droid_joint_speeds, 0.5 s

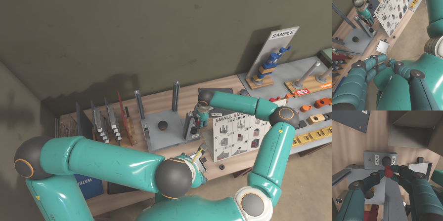R joints 95 72 -89 102 97 -74 -139, 473 -266 178, 0 1 -100, -99 -14 0, 10, tips 0 -14 145, 12 14 146, -12 13 147. L joints 140 41 -54 119 -61 80 -29, 186 -91 508, 21 -37 -91, -87 -49 0, 4, tips 0 11 145, 12 -10 147, -12 -10 147. Torso joints 471. Base. Camera 66 34 1109, 49 -15 -86, -28 -96 1

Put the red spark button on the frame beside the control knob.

[-0.17, -0.46, 0.00, -0.69, -0.04, 0.09, -0.04, 1.00, 0.000, 0.000, 0.000, 0.000, 0.000, 0.000, 0.000, 0.000, 0.000, 0.00, 0.00, 0.00, 0.00, 0.00, 0.00, 0.00, 0.97, 0.000, 0.000, 0.000, 0.000, 0.000, 0.000, 0.000, 0.000, 0.000, 0.000, 0.000, 0.000, 0.000]
